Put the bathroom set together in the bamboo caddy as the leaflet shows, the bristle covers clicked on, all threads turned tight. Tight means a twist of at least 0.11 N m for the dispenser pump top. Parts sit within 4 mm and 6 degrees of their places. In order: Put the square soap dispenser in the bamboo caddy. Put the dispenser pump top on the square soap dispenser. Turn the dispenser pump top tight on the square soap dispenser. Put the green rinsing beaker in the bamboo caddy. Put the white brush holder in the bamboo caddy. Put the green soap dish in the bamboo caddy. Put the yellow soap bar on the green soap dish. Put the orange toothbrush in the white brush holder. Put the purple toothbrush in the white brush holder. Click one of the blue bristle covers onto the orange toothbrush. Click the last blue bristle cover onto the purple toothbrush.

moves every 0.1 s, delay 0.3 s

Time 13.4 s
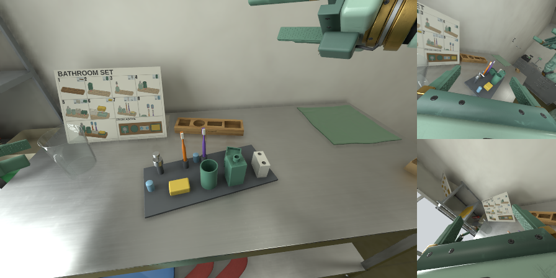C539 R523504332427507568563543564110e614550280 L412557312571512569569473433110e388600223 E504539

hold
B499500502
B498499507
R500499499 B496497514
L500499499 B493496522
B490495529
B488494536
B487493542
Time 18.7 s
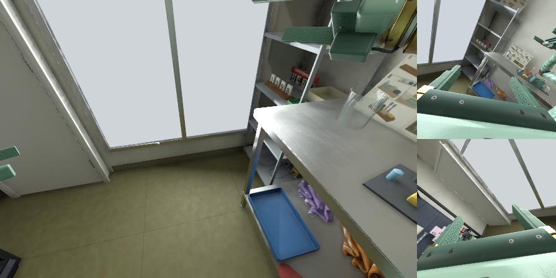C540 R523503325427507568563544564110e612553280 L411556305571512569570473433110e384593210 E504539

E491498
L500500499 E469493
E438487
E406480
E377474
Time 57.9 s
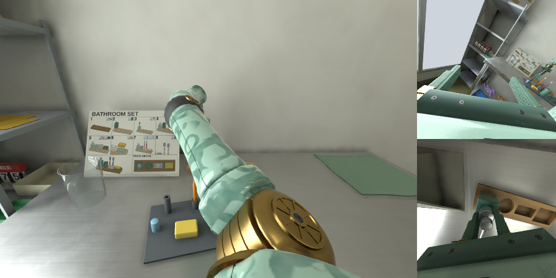C523 R486580424500600499594500534031e484525352 L407563156446512584579473555110e494600111 E425523

R500499500
R500502501
R500503500
R500504500
hold
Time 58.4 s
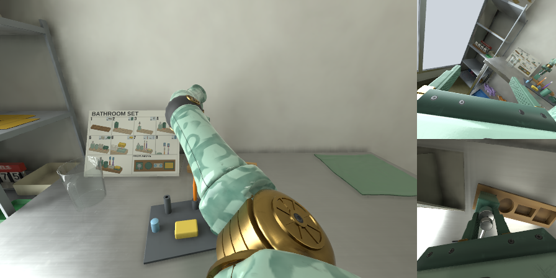C523 R486580424500600499594500534031e485525352 L407563156446512584579473555110e494599110 E425523

R500505500
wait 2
R500501500
R500497500
hold
R500498498
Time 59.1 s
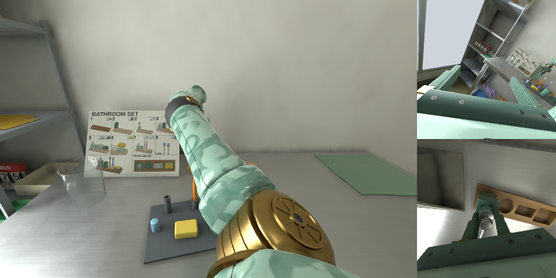C523 R486580424500600499594500534031e484525353 L407563156446512584579473555110e494600111 E425523

R500499498
R500501499
R500503500
R500504500
hold
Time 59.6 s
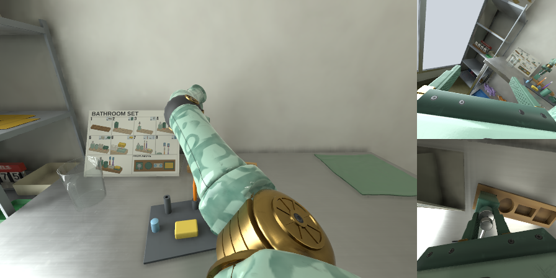C523 R486580424500600499594500534031e484525352 L407563156446512584579473555110e494599110 E425523

R500505500
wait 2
R500501500
R500498500
R500497500
R499497500
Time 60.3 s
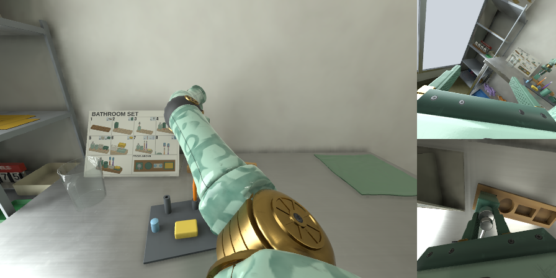C523 R486580424500600499594500534031e484525352 L407563156446512584579473555110e494600111 E425523

R499499499
R499501499
R499503500
R500504500
R500505500
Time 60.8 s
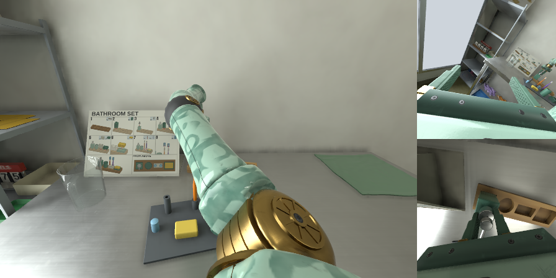C523 R486580424500600499594500534031e484525352 L407563156446512584579473555110e494599110 E425523

hold
hold
R499501500
R499498500
R500497499
hold
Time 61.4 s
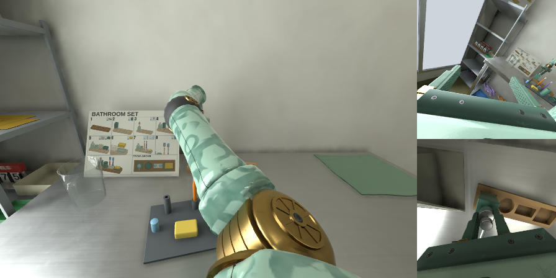C523 R486580424500600499594500534031e484525352 L407563156446512584579473555110e494600111 E425523

R500499498
R500501499
R500503499
R500504499
R500505499
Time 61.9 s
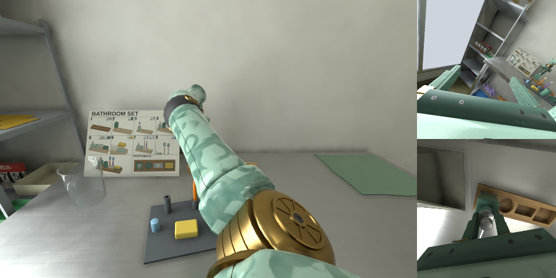C523 R486580423500600499594500534031e484525352 L407563156446512584579473555110e494599110 E425523

R499505500
hold
hold
R500501500
R500498500
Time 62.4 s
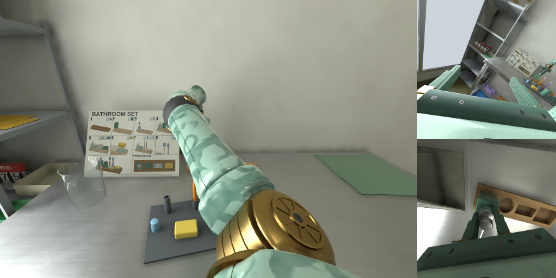C523 R486580424500600499594500534031e483525352 L407563156446512584579473555110e494600111 E425523

R499497500
hold
R499499499
R499501499
R499503499
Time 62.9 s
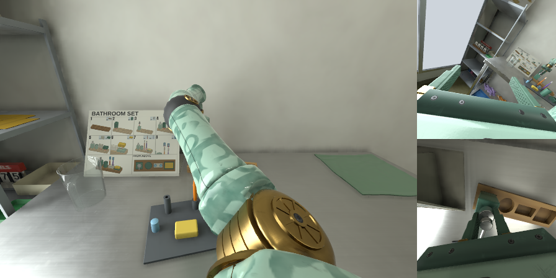C523 R486580423501600499594500534031e484525352 L407563156446512584579473555110e494599110 E425523

R499504499
R499505499
hold
R499505500
hold
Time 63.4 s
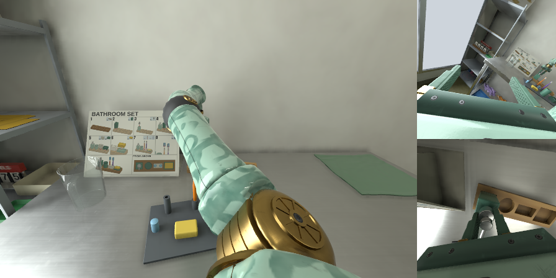C523 R486580424500600499594500534031e483525352 L407563156446512584579473555110e494600111 E425523

hold
R500504501499508501500
R501503502499518501500
R501503502500533500500
R501503501500545499500
R500502501500551499500e498507500
R500502501500552499500
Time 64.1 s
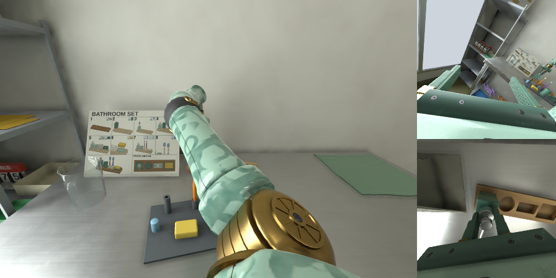C523 R486580424500600498597501523031e484526352 L407563156446512584579473555110e494600111 E425523

R501502501501552499500
R501502501501552499500
R501502501500552499500
R501502501500552499500
R501502501500553500500
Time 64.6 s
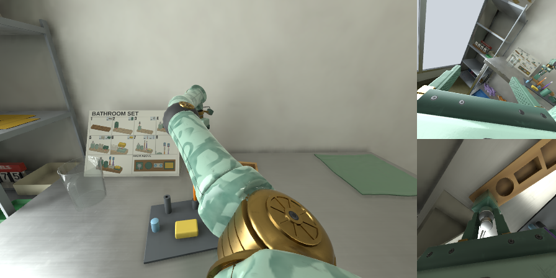C523 R486580424499600499572500431031e482531353 L407563156446512584579473555110e494599111 E425523

R501502501500553500500
R501502501500553499500
R501502501500552499500
R501502501500552500500
R501502501500553500500
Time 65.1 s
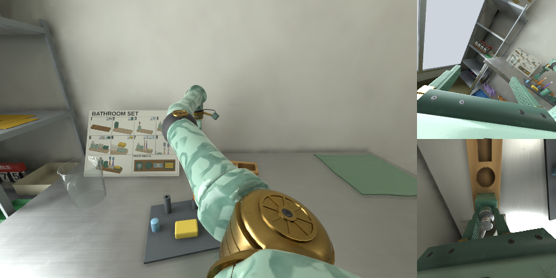C523 R486580424499600499484499401031e482536353 L407563156446512584579473555110e494599110 E425523

R501502501500553499500
R501502500500552499500
R501502500500552500500
R501502500500552500500e501506500
R501502500500552499500
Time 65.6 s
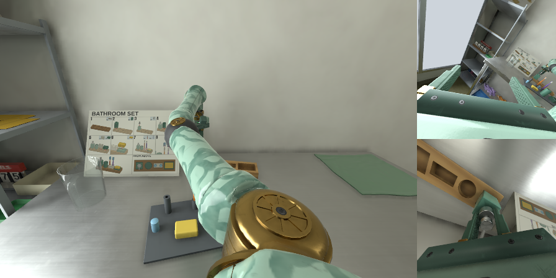C523 R486581424500600498410499456031e483541355 L407563156446512584579473555110e494599110 E425523

R501502500500549499500
R501502500500532499500
hold
hold
hold
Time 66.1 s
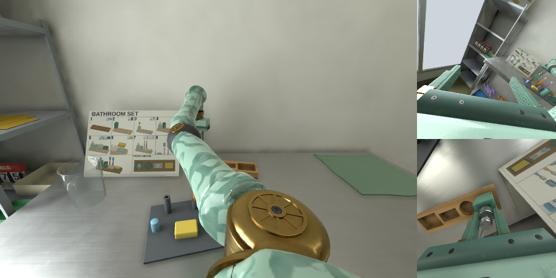C523 R486581424499600498410500543031e484544355 L407563156446512584579473555110e494599111 E425523

R500502501500500500540
R500502501500500500540
R501501500500500499534
hold
hold
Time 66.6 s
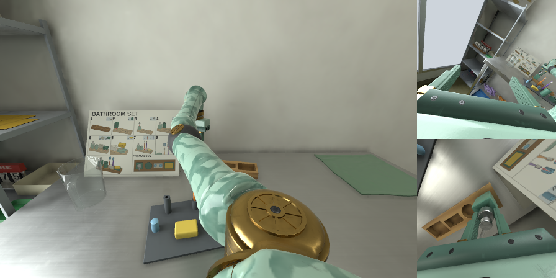C523 R486581424499600498412500547063e484545355 L407563156446512584579473555110e494599110 E425523

hold
R501497500500496500500
R501494499500489500500
R500493499500477501500
R500496500500463501500
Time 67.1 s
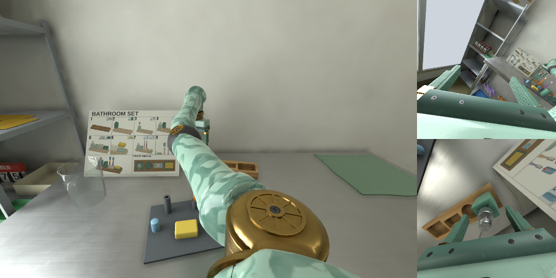C523 R486581424500600498412501547082e484545355 L407563156446512584579473555110e494599110 E425523

R500499500500454500500
R500500500500451500500
R500499500500451500500
R500499499499452500500
R500499499499452500500
